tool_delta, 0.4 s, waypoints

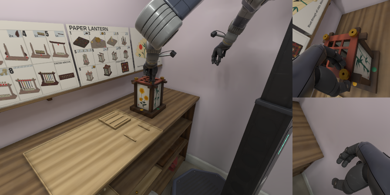R 458 170 947, 0 100 0, 3 0 100, 34, tips 15 23 125, 24 71 126, 6 71 125, -10 40 67, -21 39 60. L 44 264 813, 0 100 0, 6 0 -100, 34, tips 15 -22 125, 24 -72 126, 7 -71 125, -10 -40 66, -21 -39 60. Base. Camera 498, 1 41 91, 100 -3 0

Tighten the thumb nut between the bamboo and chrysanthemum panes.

R501501500501500501501t500500500i500500500m500500500r500500500l500500499 L499499500500500500488t500494500i500507500m500505500r500500499l500500500 B500500500
